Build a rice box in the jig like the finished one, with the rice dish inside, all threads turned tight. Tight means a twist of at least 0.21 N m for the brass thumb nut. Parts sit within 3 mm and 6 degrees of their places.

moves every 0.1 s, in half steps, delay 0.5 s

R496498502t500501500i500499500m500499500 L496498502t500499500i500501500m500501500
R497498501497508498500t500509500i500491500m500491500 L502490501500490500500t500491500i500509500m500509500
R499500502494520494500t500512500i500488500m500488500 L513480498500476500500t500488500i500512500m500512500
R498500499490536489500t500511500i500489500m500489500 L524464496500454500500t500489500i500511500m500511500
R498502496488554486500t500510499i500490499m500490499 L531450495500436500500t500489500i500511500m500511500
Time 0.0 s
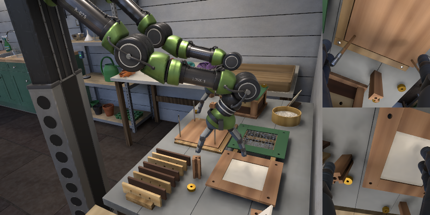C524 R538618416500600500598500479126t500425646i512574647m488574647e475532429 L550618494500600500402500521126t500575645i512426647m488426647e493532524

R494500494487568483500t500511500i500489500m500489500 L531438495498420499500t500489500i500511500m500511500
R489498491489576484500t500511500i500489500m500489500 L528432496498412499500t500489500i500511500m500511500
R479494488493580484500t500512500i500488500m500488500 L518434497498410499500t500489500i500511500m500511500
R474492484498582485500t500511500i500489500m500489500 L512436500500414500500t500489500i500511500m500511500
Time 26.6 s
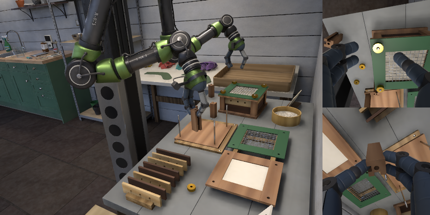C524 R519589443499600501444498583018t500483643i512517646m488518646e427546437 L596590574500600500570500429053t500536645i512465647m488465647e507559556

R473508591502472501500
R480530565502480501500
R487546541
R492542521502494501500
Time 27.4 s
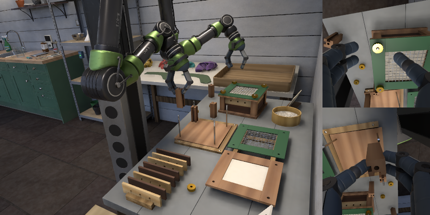C524 R510585479497600501416497554018t500483643i512517646m488518646e454550416 L597591574500600500570500429053t500536645i512465647m488465647e507559556

hold
hold
R498500496501502503500
R495502492
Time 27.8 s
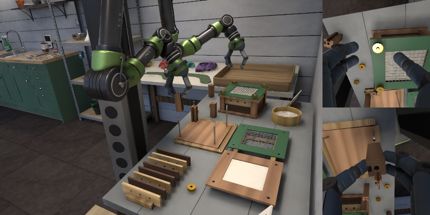C524 R509590480497600502415497552018t500483643i512517646m488518646e454550415 L596590574500600500570500429053t500536645i512465647m488465647e507559556

R495504490500504504500
R495506490
R496506491500504504500
R496506491500502504500
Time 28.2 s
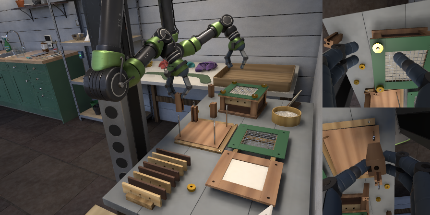C524 R509590481497600502415496552018t500483643i512517646m488518646e454550416 L596590574500600500570500429053t500536645i512465647m488465647e507559556

R495506490500502504500
R495506490500502504500
R495508492
R497510498
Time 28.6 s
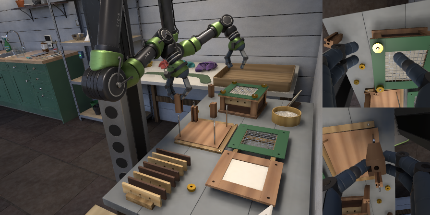C524 R509591479494600502416494554018t500483643i512517646m488518646e452550416 L596590574500600500570500429053t500536645i512465647m488465647e507559556

R498512499
R499512502
R500512500
R499512502
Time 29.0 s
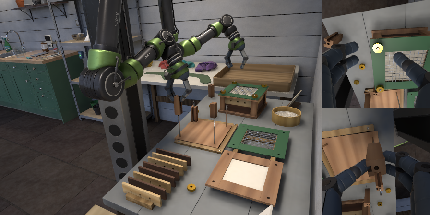C524 R508592477492600502417492555018t500483643i512517646m488518646e450549416 L596590574500600500570500429053t500536645i512465647m488465647e507559556

R498512499
R497512501
R498512499
R499512502
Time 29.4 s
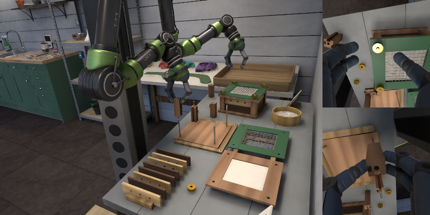C524 R508594477491600502417492555018t500483643i512517646m488518646e450549416 L596590574500600500570500429053t500536645i512465647m488465647e507559556

R500512500
R499514502
R498514499
R498512499
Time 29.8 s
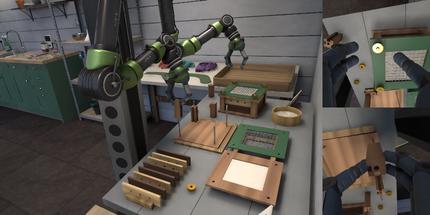C524 R508597477491600502417492555018t500483643i512517646m488518646e450549415 L596590574500600500570500429053t500536645i512465647m488465647e507559556

R498508499
hold
hold
hold
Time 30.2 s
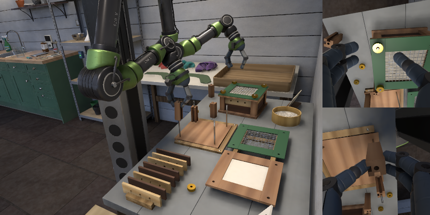C524 R508599477491600502417492555018t500483643i512517646m488518646e450549415 L596590574500600500570500429053t500536645i512465647m488465647e507559556

R496516500502500497500
R494532499502500492500
R494552499502500492500t500524489i500477489m500475488
R494564499502500492500
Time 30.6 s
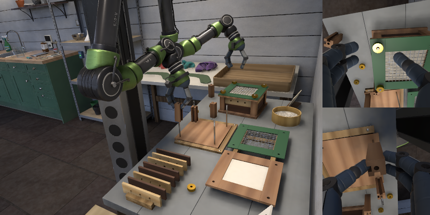C524 R508600477491600502417492555018t500483643i512517646m488518646e449549415 L596590574500600500570500429053t500536645i512465647m488465647e507559556

R496572500
R496572500
R497562501
R499550502
R499530502
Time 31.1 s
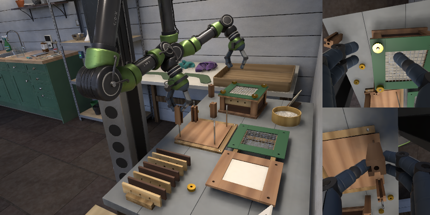C524 R508605477494600503417494555018t500483643i512517645m488518646e450548413 L596590574500600500570500429053t500536645i512465647m488465647e507559556

hold
hold
hold
R498500499t500519492i500483493m500482492
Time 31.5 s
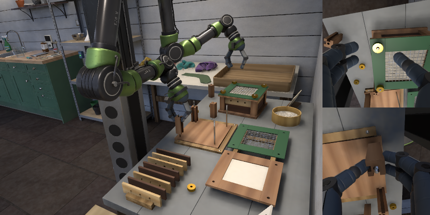C524 R507618477496600503417495555018t500482643i512517645m488518645e451548412 L596590574500600500570500429053t500536645i512465647m488465647e507559556

Rt500507498i500494498m500493498
Rt500499500i500501500m500501500
Rt500498500i500502500m500502500
Rt500497500i500503500m500503500
Rt500496500i500503500m500503500
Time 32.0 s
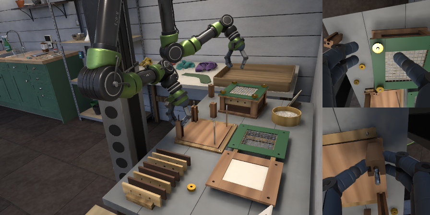C524 R507620477496600503417495555020t500481644i512518645m488519646e451548412 L596590574500600500570500429053t500536645i512465647m488465647e507559556

Rt500491501i500508501m500508501
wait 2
Ri500503500
Rt500499501i500502500
hold
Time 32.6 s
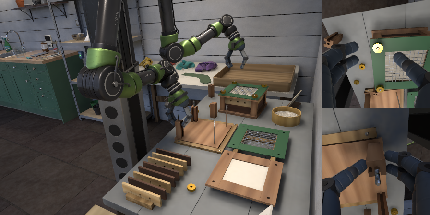C524 R507620477496600504417495555027t500477644i512521646m488522646e451548412 L596590574500600500570500429053t500536645i512465647m488465647e507559556

R499498502
hold
R499494502
R498476499
R498450499
R498418499
R499396502
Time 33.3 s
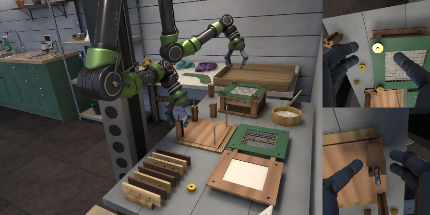C524 R507620477496600504417495555041t500470646i512528646m488528647e451548412 L596590574500600500570500429053t500536645i512465647m488465647e507559556

R505396508
R516410517500502500500
R533438534498504499500
R551464552498504499500
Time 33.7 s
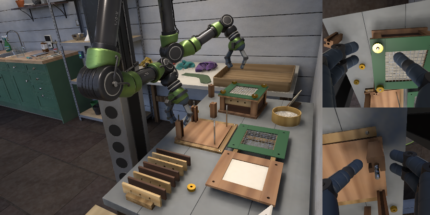C524 R507615477496600504417495555041t500470646i512529646m488528647e450548412 L596590574500600500570500429053t500536645i512465647m488465647e507559556

R570488573498506499500
R589502589498506499500
R599510599497508498500
R604514603498508496500
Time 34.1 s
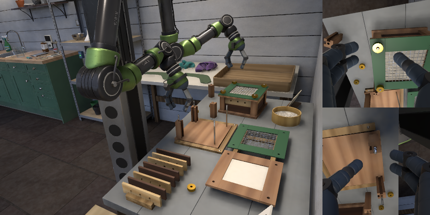C524 R509599478496600504417495556041t500470646i512529646m488528647e451549415 L596590574500600500570500429053t500536645i512465647m488465647e507559556

R603516604498508496500
R604516603498508496500
R599516599498508496500
R594518592
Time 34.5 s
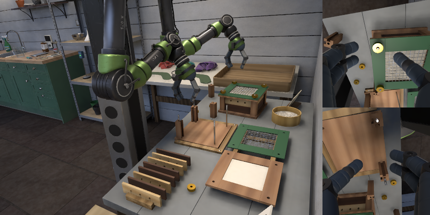C524 R522597491497600503419496559041t500470646i512529646m488528647e462557433 L596590574500600500570500429053t500536645i512465647m488465647e507559556

R577528577499506497500
R558542558
R535552535
R517556518501502498500
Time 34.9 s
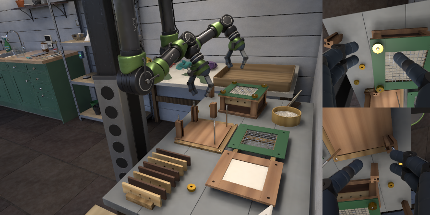C524 R540600508498600501422498563041t500470646i512529646m488528647e477559454 L597591574500600500570500429053t500536645i512465647m488465647e507559556

R506540506
hold
R497504501501500498500
hold
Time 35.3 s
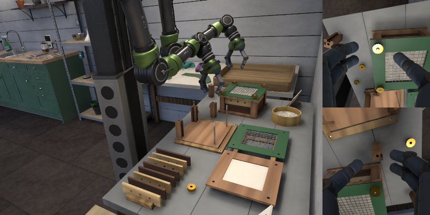C524 R553605521499600500424499565041t500470646i512529646m488528647e487556466 L597591574500600500570500429053t500536645i512465647m488465647e507559555

hold
hold
hold
hold
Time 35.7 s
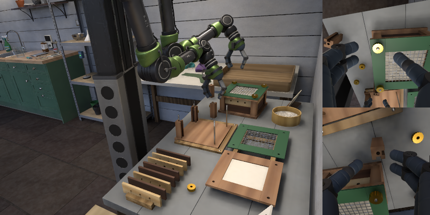C524 R555612523499600500424500566041t500470646i512529646m488528647e487556467 L597590574500600500570500429053t500536645i512465647m488465647e507559555

R498498496
hold
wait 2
R496514500
R493530500500498500500
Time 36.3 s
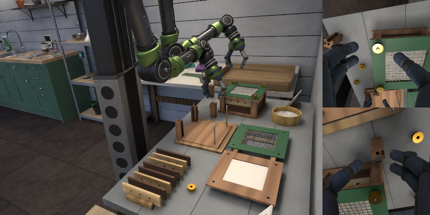C524 R555612523500600500424500565041t500470646i512529646m488528647e487556467 L597591574500600500570500429053t500536645i512465647m488465647e507559556

R493544500
R493550500
R495546501
R496538500
R498522499
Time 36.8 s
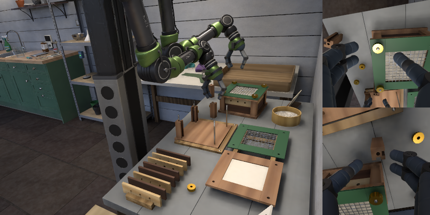C524 R555613523500600500424500565041t500470646i512529646m488528647e487556467 L597591574500600500570500429053t500536645i512465647m488465647e507559556

R498510499
R498502499
hold
hold
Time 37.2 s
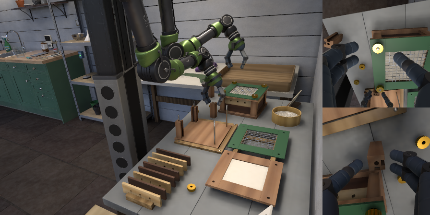C524 R554621523500600500424500565041t500470646i512529646m488528647e487556467 L597591574500600500570500429053t500536645i512465647m488465647e507559556

Rt500509500i500492500m500491500
Rt500512500i500488500m500488500
Rt500506500i500495500m500496500
Rt500509497i500493498m500493498
Rt500519492i500486495m500485494
Rt500527486i500478492m500477491
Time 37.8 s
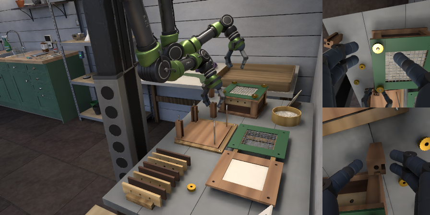C524 R554623523500600500424500565041t500470646i512528646m488528647e487556467 L597591574500600500570500429053t500536645i512465647m488465647e507559556

R498490499t500528485i500476490m500475490
R498476499i500476490
R502462497m500475489
R511452490501502498500
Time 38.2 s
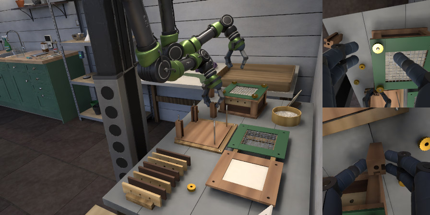C524 R554623523500600500424500565023t500480645i512520646m488520646e487556467 L597591574500600500570500429053t500536645i512465647m488465647e507559556

R522436483502504497500
R533416473505504496500
R535396461509502496500
R531384449512496496500
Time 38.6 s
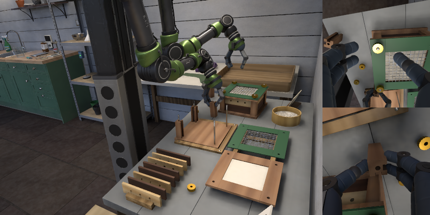C524 R554621523500600500424500565019t500483643i512519646m488519646e487556467 L597591574500600500570500429053t500536645i512465647m488465647e507559556

R516382435515490495500
R500390423516482493500
R484408406513476494500
R472430392510474492500
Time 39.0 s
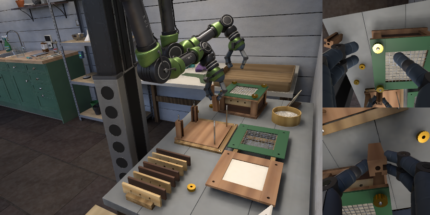C524 R559609520502600502425500566019t500483643i512519646m488519646e487556465 L597591574500600500570500429053t500536645i512465647m488465647e507559556

R464454378504476493500
R459476370498482496500
R456494368493490500500
R453506369488496504500
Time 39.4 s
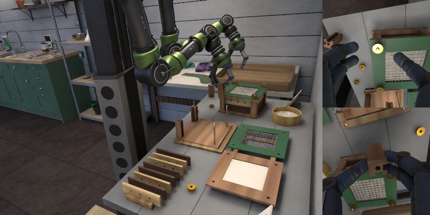C524 R561590509504599511421496561019t500483643i512519646m488519646e482558457 L597591574500600500570500429053t500536645i512465647m488465647e507559555

R453514373486502508500
R450520381485506510500
R454520398485508510500t500526487i500475489m500474489
R460518420488508509500
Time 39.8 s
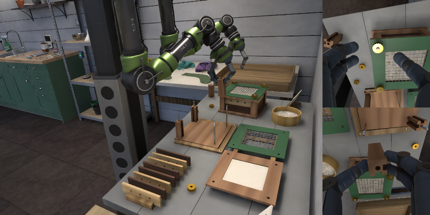C524 R556583489505599514413497550019t500483643i512519646m488519646e468559446 L596590574500600500570500429053t500536645i512465647m488465647e507559556

R469518446490506508500
R483520471
R493520489
R497514498
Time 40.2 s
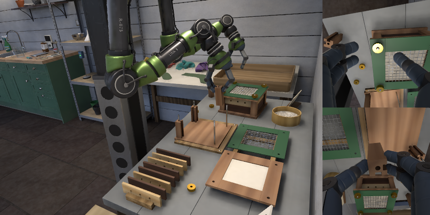C524 R548585467501600507414497551019t500483643i512519646m488519646e455557443 L597590574500600500570500429053t500536645i512465647m488465647e507559556

hold
hold
hold
hold
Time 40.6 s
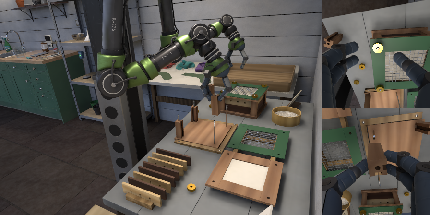C524 R543588459497600502416496554019t500483644i512519646m488519646e451556443 L596590574500600500570500429053t500536645i512465647m488465647e507559556

hold
hold
R499498502
hold
hold
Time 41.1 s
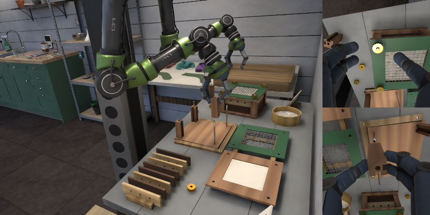C524 R543590458497600502416496554019t500483644i512519646m488519646e450556443 L597590574500600500570500429053t500536645i512465647m488465647e507559556

hold
R498500499t500525488m500474488
R496502495
R492504493501500498500
R492506490503498499500
R492506490
R492506490
R490506489503498499500
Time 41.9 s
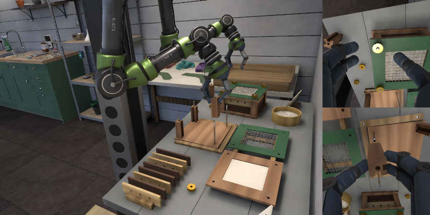C524 R543590459497600502416496554019t500483644i512519646m488519646e451556443 L597590574500600500570500429053t500536645i512465647m488465647e507559556

R490506489
R492506490
R492508493
R495510497
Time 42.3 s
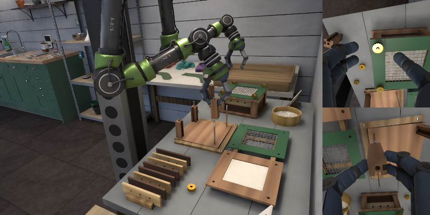C524 R542591457497600503415496553019t500483644i512519646m488519646e449555443 L597590574500600500570500429053t500536645i512465647m488465647e507559556

R497512498
R498512499
R498512499
R497512501
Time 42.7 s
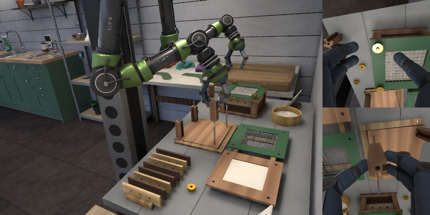C524 R541592455497600504415495552019t500483644i512519646m488519646e446554443 L596590574500600500570500429053t500536645i512465647m488465647e507559556

R496512500
R496512500
R497512501
R497512501
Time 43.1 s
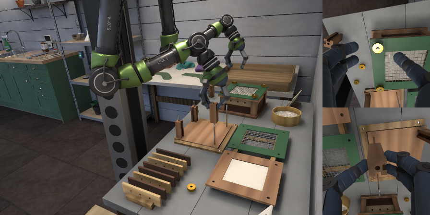C524 R541594455497600504415495552019t500483644i512519646m488519646e445554443 L597590574500600500570500429053t500536645i512465647m488465647e507559556

R497512501t500525489i500474488
R498512499
R498514499
R498514499
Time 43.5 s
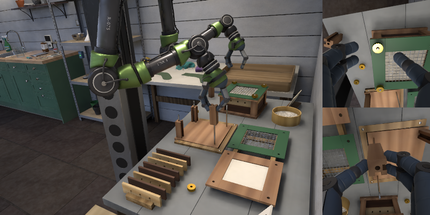C524 R541596455497600504415495552019t500483644i512519646m488519646e445554443 L597590574500600500570500429053t500536645i512465647m488465647e507559556

hold
R497498501
hold
R498500499
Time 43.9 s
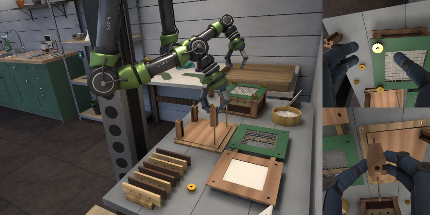C524 R541599455497600504415495552020t500482644i512518646m488518646e444554443 L597590574500600500570500429053t500536645i512465647m488465647e507559556

R498500499
hold
hold
hold
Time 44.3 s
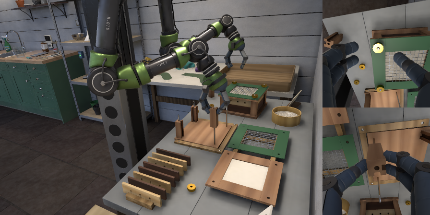C524 R541599455497600504415496552019t500482644i512518645m488518646e444554443 L596591574500600500570500429053t500536645i512465647m488465647e507559556

R496498500498500499500
R495496501498498496500
R495494501496498495500
R495494501496500495500
R495500501
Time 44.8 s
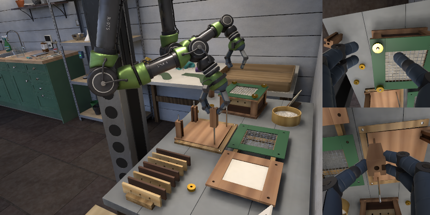C524 R541599455497600504415495552020t500482644i512518645m488518646e444554443 L596590574500600500570500429053t500536645i512465647m488465647e507559556

R495506501498500499500
R497510501
R498512499
hold
